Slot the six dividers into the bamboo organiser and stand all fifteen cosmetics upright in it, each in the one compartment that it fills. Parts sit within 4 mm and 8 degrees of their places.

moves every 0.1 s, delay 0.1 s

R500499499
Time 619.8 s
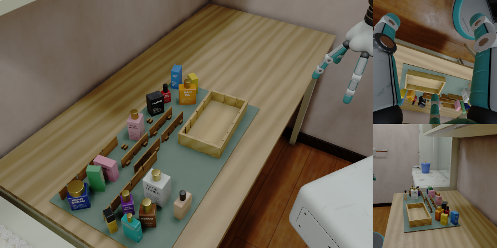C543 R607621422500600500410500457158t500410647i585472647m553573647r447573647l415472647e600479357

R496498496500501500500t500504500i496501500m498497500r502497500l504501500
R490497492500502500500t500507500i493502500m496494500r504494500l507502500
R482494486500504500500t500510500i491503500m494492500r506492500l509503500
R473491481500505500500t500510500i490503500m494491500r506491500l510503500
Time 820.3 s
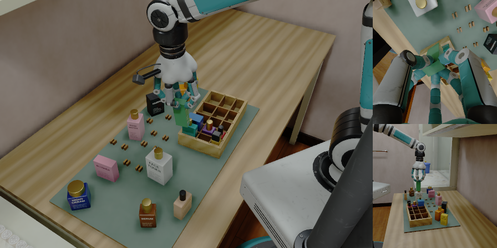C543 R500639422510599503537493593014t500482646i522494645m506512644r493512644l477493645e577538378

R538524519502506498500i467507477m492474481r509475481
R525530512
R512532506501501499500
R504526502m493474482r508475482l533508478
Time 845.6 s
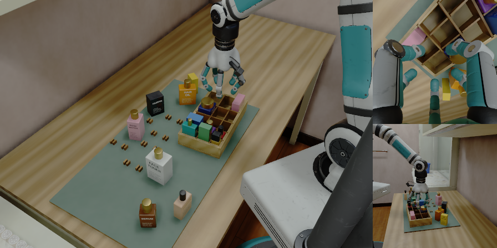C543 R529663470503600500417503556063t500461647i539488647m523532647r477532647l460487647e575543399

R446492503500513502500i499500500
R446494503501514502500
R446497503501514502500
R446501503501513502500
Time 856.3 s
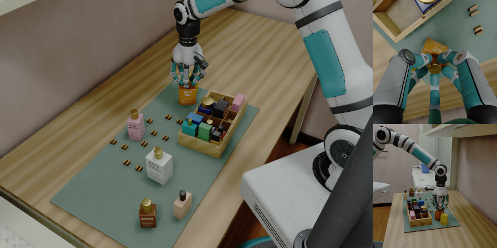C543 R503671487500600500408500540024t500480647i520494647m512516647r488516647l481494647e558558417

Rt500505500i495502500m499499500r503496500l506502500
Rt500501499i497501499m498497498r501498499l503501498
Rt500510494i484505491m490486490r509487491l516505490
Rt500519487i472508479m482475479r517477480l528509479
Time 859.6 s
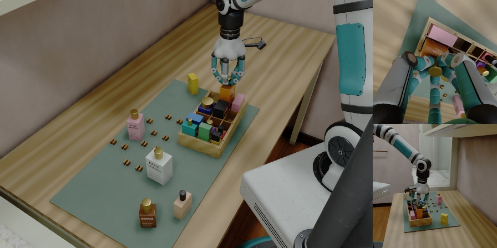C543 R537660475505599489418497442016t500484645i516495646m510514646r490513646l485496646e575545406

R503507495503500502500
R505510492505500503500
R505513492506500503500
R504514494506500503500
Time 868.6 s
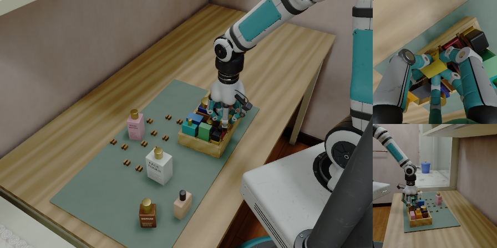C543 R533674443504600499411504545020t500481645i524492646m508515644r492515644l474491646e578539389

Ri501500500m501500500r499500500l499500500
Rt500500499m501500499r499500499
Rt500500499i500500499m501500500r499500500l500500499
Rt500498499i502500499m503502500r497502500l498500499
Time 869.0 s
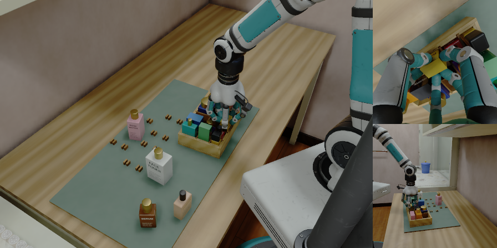C543 R533674442504600499411504545024t500478646i526491647m508517645r491517645l472491646e578539389

Rt500492500i506498500m508507501r492507501l494498500
Rt500490500i507498500m511509501r490509501l493498500
Rt500493501m508507502r493507502l495498501
Ri502500500m504503501r495505501l499500500
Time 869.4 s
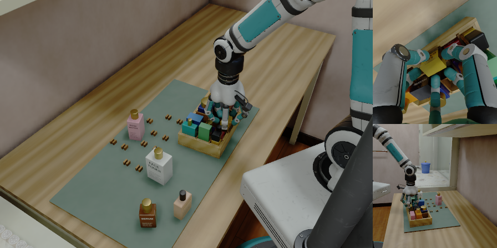C543 R533674442504600499411504545041t500470646i531489646m516523645r485523645l466489646e578539389

Rt500500501m501501501r495504502
Rr495504501l503501500
Rr494503501
Rr494503502l503501501
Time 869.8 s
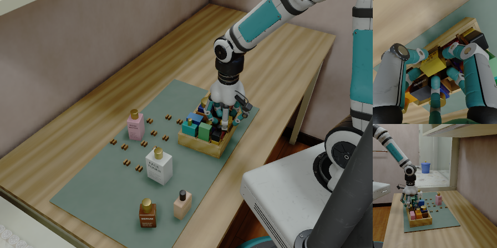C543 R533674442504600499411504545045t500469647i532489646m518525646r484524646l466489646e578539389

R501499501t500502499i499500500m500499500r496501501l501500500
R501492501t500506500i496501500m498496500r500498501l503501500
R500484500t500505500i493503501r501497501l505502500
R496479496t500504500i496502500m497496500r503496500
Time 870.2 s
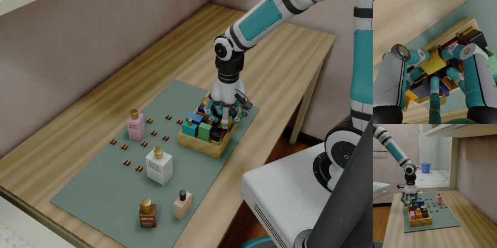C543 R533672442504600499411504545042t500472647i531490646m517524647r482525647l469490647e578539388

R490477490t500502500i496502500m498497500r503496500l505502500
R479478481500500501500m500499500r501499500l501500500
R468480472t500506498i491503497m496494497r505493497l508502497
R460483466500500501500t500501500i499500500m499499500r501499500l502500500
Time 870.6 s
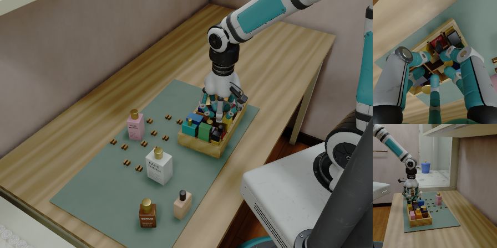C543 R528664438503600499411503545035t500475647i526492647m515520647r485521647l474492647e582538382

R456485463t500501499i498500499m499499499r501498499l502501499
R455488461t500498501i501499501m501502501r499502501l500500501
R455491461500501502500
R454495461
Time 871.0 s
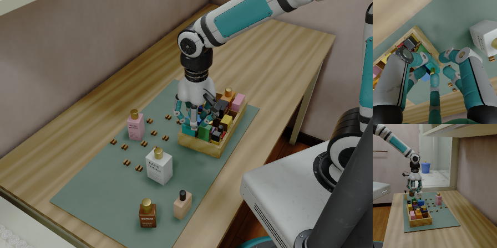C543 R507657421503600500411502545031t500476646i523492646m514519646r486519646l477492646e579537379

R455497462
R460502466499500501500
R467506472499500502500
R478509481
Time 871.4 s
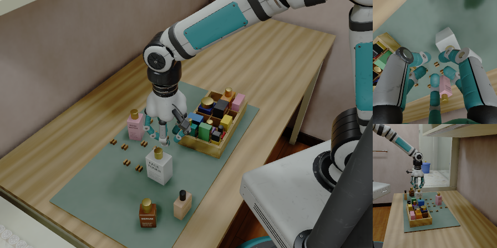C543 R489657406501600500411501546032t500476647i523492646m514519646r486520646l477493646e571539378

R489510490
R496507496
hold
hold
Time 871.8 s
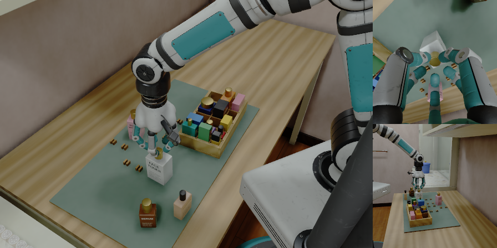C543 R483661402500600500411500546032t500476647i523492646m514519646r486520646l477493646e565541378

hold
R501507500
R501515500t500502500i499501500r500499500l501500500
R502517500t500505500i496502500m498497500r502496500l504501500
R501513500t500505500
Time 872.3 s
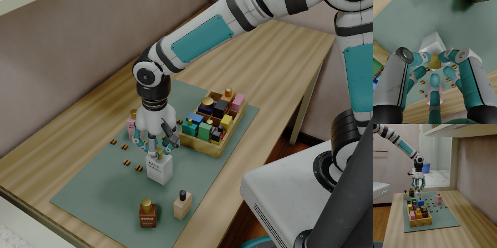C543 R484664402500600500411500546032t500476647i523492646m514519646r486520646l477493646e563542379

R502507500t500505500i496501500r503496500l505502500
Rt500505500i496501500m498497500r503496500l505502500
Rt500505500i496501500m498497500l505502500
Rt500500499i496501500m498497500l505502500
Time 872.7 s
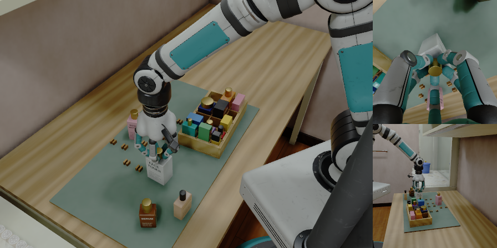C543 R484668402500600500411500546024t500481647i519494646m512517646r488516646l481494647e561543380

Rt500502499i499500500m500499500l502500499
Rt500511494i486504492m492489492r509487491l514504491
R501498500t500521488i474508482m484479483r517477482l526508481
R501492500t500527482i466511473m479472474r521471472l534511472
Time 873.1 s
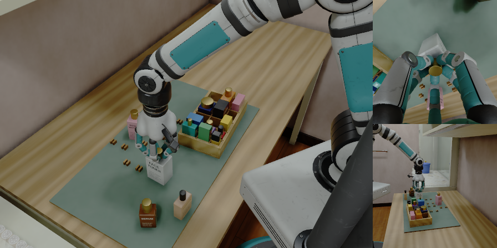C543 R484668402500600500411500546019t500484646i517494646m511515646r490514646l484495646e561543380

R501482500t500525483i468511474r520472474l532511474
R502471503500501500500m481473476
R505462508500504500500
R510458518500510500500
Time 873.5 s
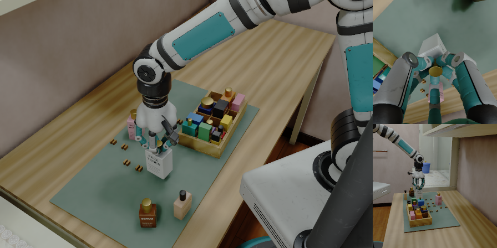C543 R484659403500600500412500547017t500485646i516495646m510514645r490514646l485495646e565541379

R516460527499515500500
R520465535499519499500
R522470540499521499500
R524476543499522498500
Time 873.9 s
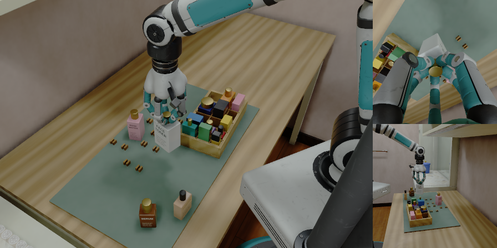C543 R490645413500600499422501563017t500485646i516495646m510514645r490514646l485495646e575538378

R525480544499523498500
R525484545499524498500
R526487546500525498500
R526491546500525498500
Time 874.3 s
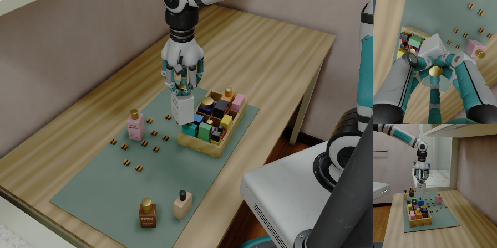C543 R500637432501600496448504585017t500485646i516495646m510514645r490514646l485495646e578538381

R526494546500525498500
R526497546499525498500
R527499546499525498500
R527504546500525498500
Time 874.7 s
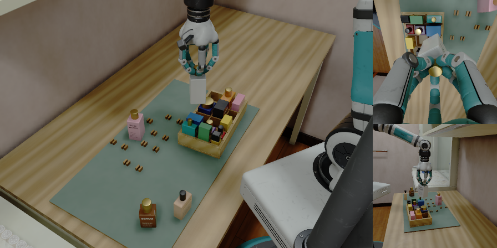C543 R512634454502600493488507599017t500485646i516495646m510514645r490514646l485495646e577539387

R526509545500524497500
R524516543500523497500
R522523539500521498500
R517528529501515498500
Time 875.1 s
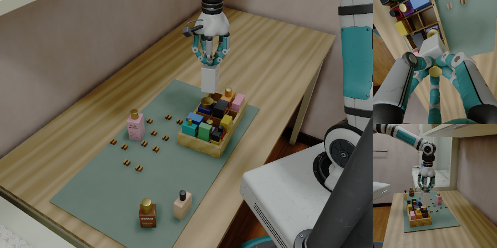C543 R522640473503600491523508597017t500485646i516495646m510514645r490514646l485495646e575542398

R512529518501509499500
R506524508501505499500
R503517502
R501507499
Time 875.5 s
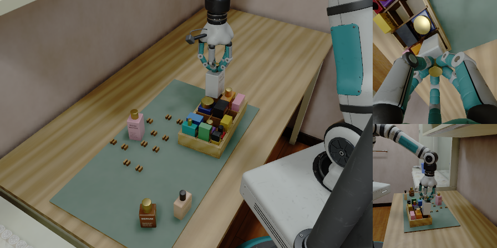C543 R526652480504600491536507593017t500485646i516495646m510514645r490514646l485495646e572546406

R501501499
hold
Ri468509475r521472474
R501499499
R501502498499499500500
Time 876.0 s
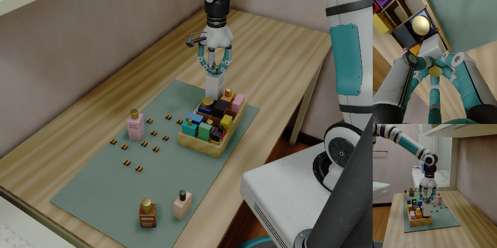C543 R526653480504600492536507593017t500485646i516495646m510514645r490514646l485495646e572547407

R501504497499498500500
R502505498
R501503499500499500500
R500502503
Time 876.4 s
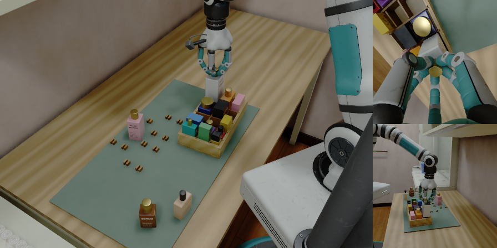C543 R526655479504599491534507594017t500485646i516495646m510514645r490514646l485495646e571547407

R499501505
R500502504
R501503500501500500500
R503507496503500501500
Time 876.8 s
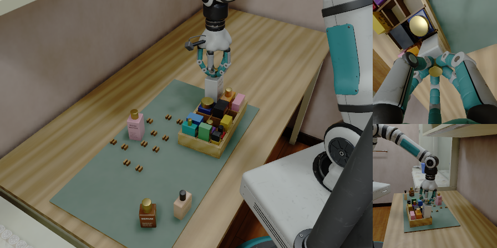C543 R526657481505599490533507594017t500485646i516495646m510514645r490514646l485495646e570548409

R504510492505500502500
R505513492506500503500
R504513493505500503500
R503512496503500502500
